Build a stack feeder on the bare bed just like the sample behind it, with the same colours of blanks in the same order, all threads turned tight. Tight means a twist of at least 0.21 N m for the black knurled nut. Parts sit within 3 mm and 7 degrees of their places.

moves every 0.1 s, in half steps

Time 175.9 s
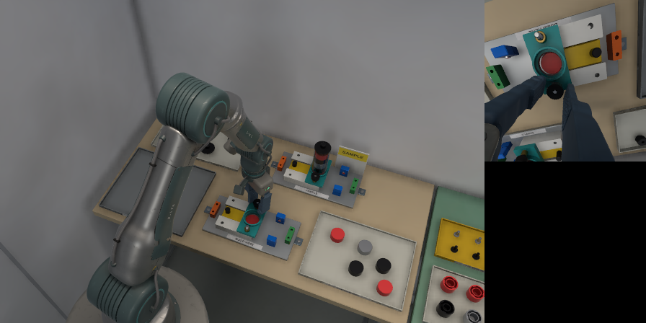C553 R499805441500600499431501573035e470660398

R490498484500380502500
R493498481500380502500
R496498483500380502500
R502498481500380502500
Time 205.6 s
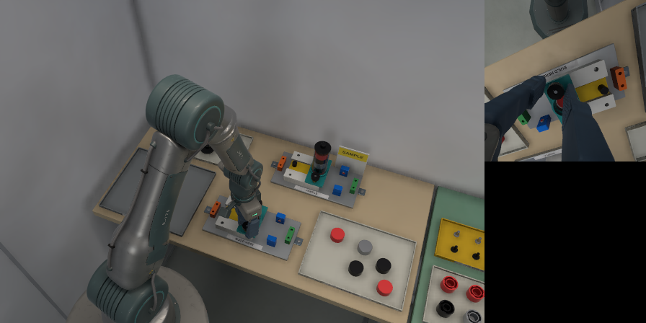C553 R492805422500600500443500582035e468654390

R488498486502384501500
R492498483500384502500
R493498481500386502500
R496498483500384500500
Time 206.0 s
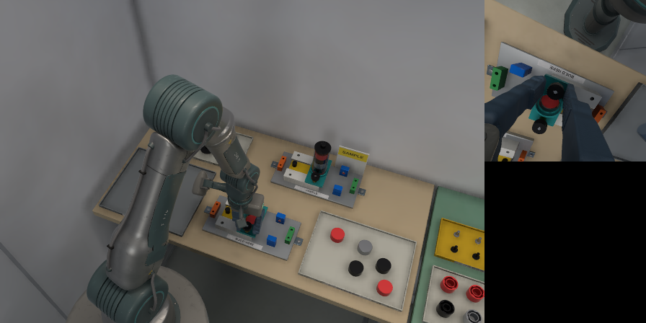C553 R490805419500600500401500515035e467653389

R500496482500384500500
R504496484500384500500
R508498484500386502500
R511500487500390502500
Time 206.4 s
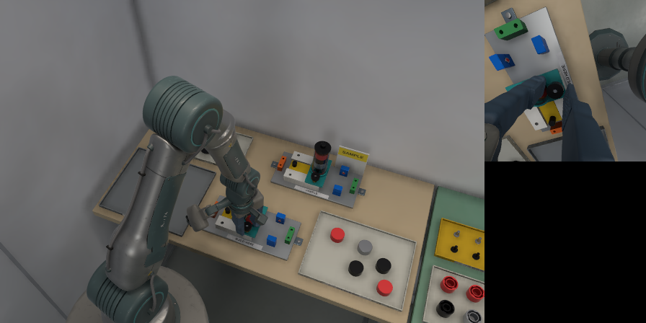C553 R491804416500600500421500439035e468652387

R510500489500396500500
R509498496500414498500
R508498498500434498465
R504498501500462500500
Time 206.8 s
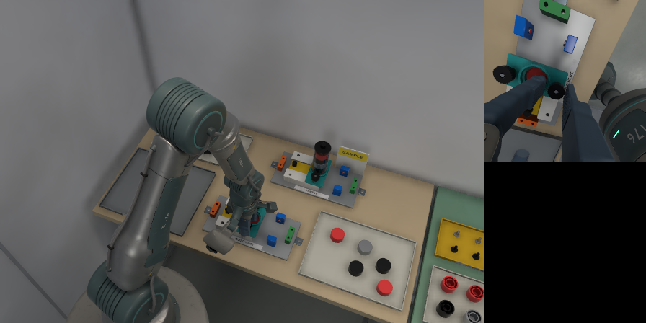C553 R493805415500600500471500404034e469652386

hold
hold
hold
hold
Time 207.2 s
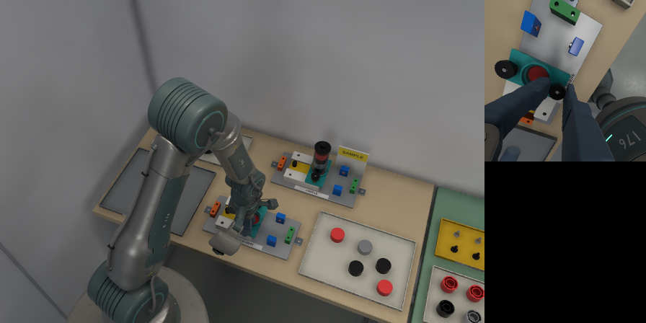C553 R493805415500600500477500403027e470653387

R496496499500534498500
R492496500500568498500
R488496503500594500500
R489496505500606500500
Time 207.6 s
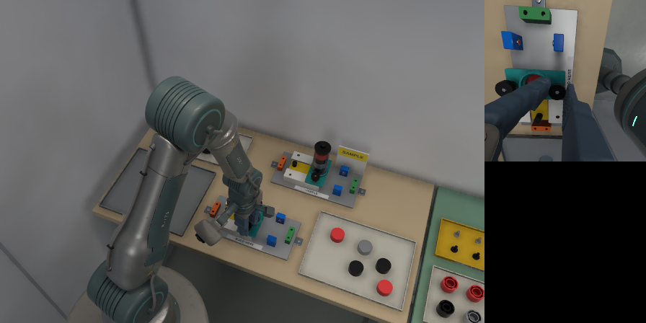C553 R492805416500600499435500424027e469653387

R489496507500614500500
R492496508502616500500
R494496510502616500500
R497496511502618500500
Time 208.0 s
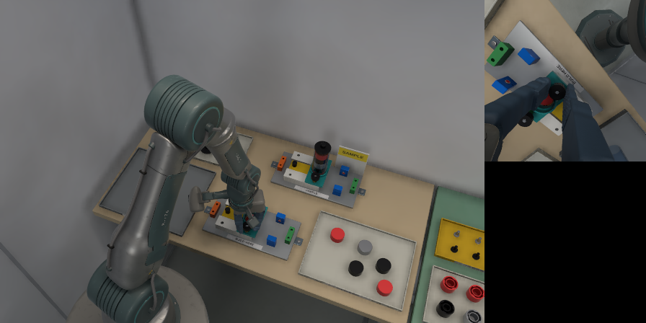C553 R491805419500600499400500495027e468653388

R500496510502618500500
R502496510501616498500
R504496509501616498500
R506496507500618498500
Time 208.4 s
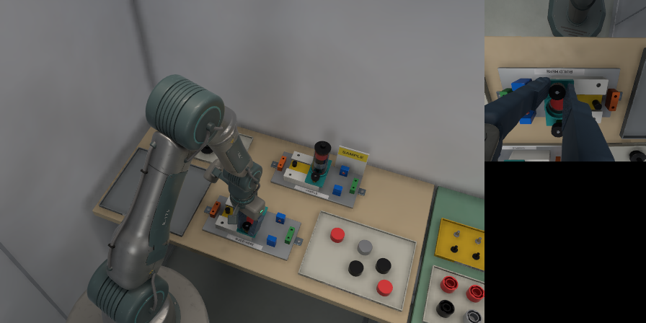C553 R492805421499600500428500569027e468654389

R509496504500618498500
R511496503500616498500
R510496500500616498500
R512496497500618498500
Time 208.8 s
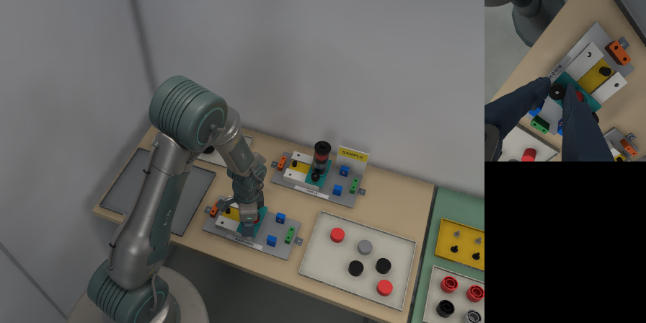C553 R494805422499600501501499600026e469654389

R511496495498618499500
R510496491498616499500
R508496490498616499500
R507496488496616499500
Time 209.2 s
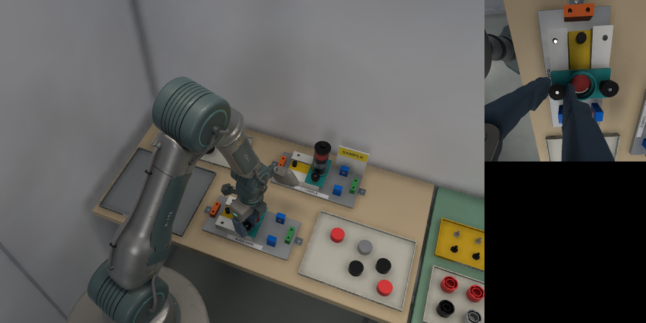C553 R497805421500600501574499567026e471654389

R505496486496616499500
R502496485496616499500
R501496485498610500500
R499496486498602500500
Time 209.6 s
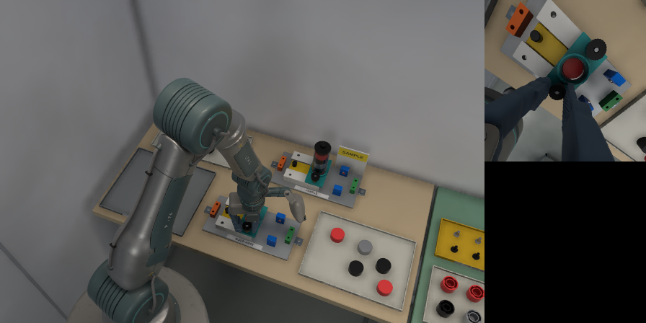C553 R498805418500600501600500495027e471654388

R497496488498586500500
R496496491498566500510
R496496493498538500508
hold
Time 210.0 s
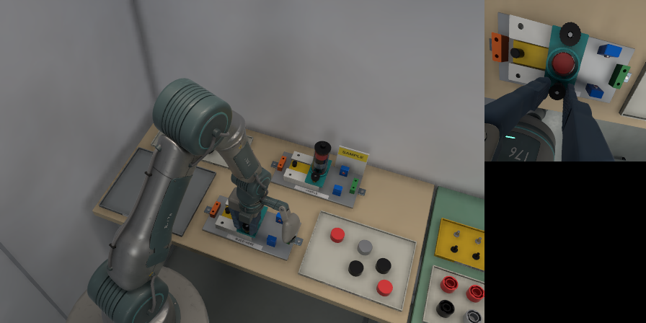C553 R497805417500600500590500456032e471654387

hold
hold
R498498500
hold
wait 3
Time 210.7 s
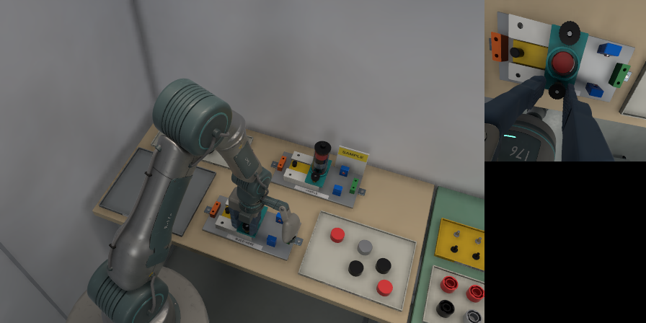C553 R497805417500600500590500457035e471654387

R503498503500468500500
R506498507500434500500
R505498511502406500500
R499498513502392500500
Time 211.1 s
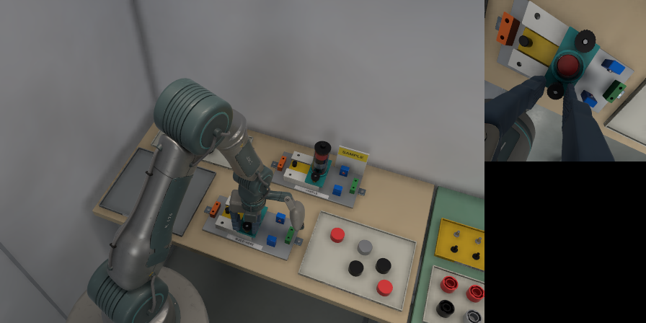C553 R498805418500600500600500494035e472654388

R495498514502386500500
R491498515500384500500
R489498513500384502500
R486498510500384502500
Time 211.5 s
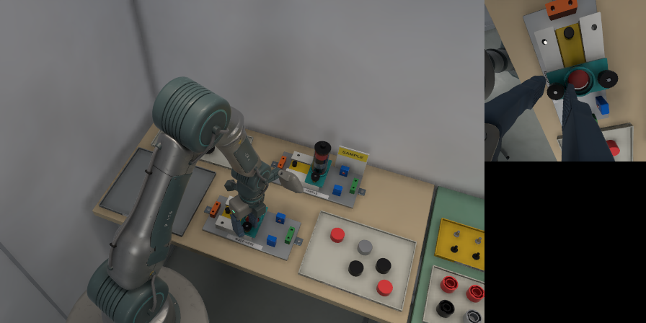C553 R497805422500600499573500568035e471655389

R485498506502384501500
R483496504502384500500
R482496500502384500500
R483498498500384502500
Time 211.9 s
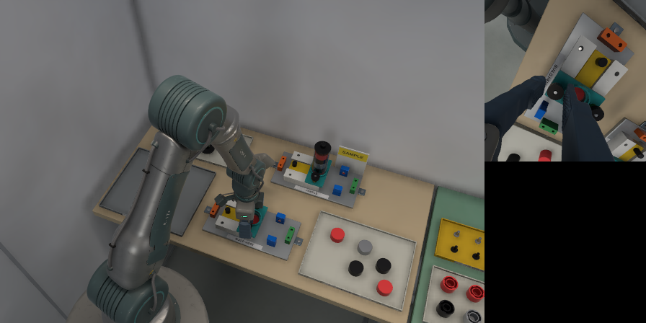C553 R494805423501600500501500600035e469654390

R484498494500384502500
R484498492500386502500
R485498489500386502500
R488498486500384502500
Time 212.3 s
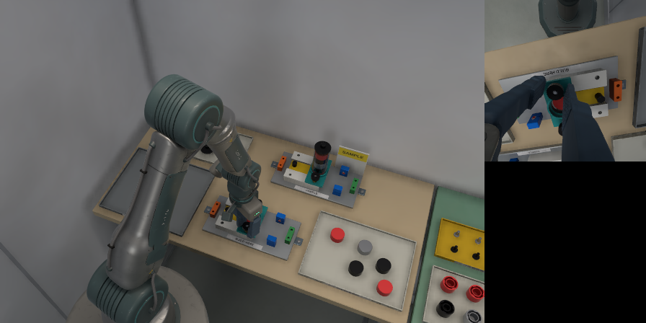C553 R491805421500600500428500569035e468654390

R492498483500384500500
R493498481500384500500
R496498483500384502500
R502498483500384502500
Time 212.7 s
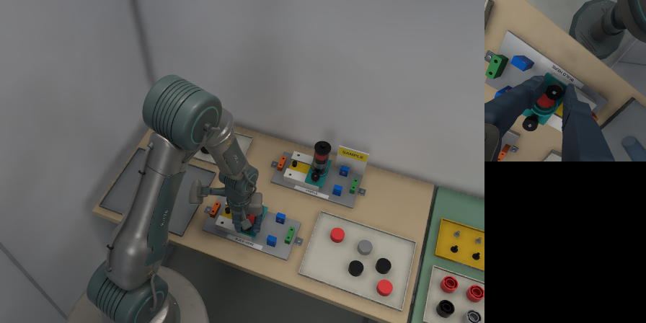C553 R490805418500600500400500495035e467653388

R506498484500384500500
R506498484500384500500
R509498487500390500500
R510498489500398500500
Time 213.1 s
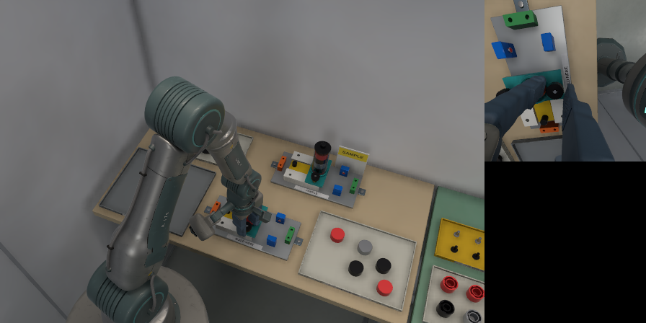C553 R491805416500600500427500431035e469652387

R511498495500414500500
R508498498498434500465
R504498499500464500500
R500498500500486498500
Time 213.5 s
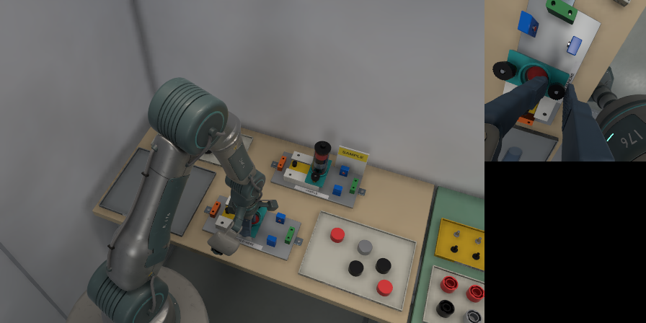C553 R493805415499600500476500403027e470653387

hold
hold
hold
R494496499500536500500
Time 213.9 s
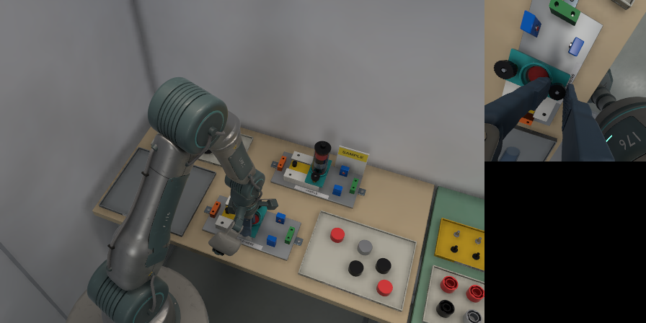C553 R493805415500600500477500403027e470653387

R490496500500574500500
R488496503500604500500
R489496507500614500500
R490496509500622500500
